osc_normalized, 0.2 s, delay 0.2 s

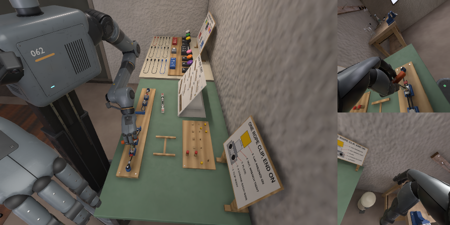R 477 -281 532, 0 0 -100, 100 0 0, 96, tips 17 -13 122, 29 106 123, 6 107 125, -18 107 121. L 267 65 132, 1 1 -100, -64 77 0, 9, tips 17 -35 123, 25 -62 124, 6 -59 124, -13 -40 60. Base. Camera 671 -299 794, -34 65 -68, 88 47 2

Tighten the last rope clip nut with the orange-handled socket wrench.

[0.000, 0.000, 0.000, 0.000, 0.000, 0.000, -1.00, 0.000, 0.000, 0.000, 0.000, 0.000, 0.000, 0.000, 0.000, 0.000, 0.000, 0.000, 0.000, 0.006, 0.010, 0.000, -0.001, 0.000, -0.462, 1.00, 0.000, 0.000, 0.000, 0.000, 0.000, 0.000, 0.000, 0.000, 0.000, 0.000, 0.000, 0.000, 0.000, 0.000, 0.000]
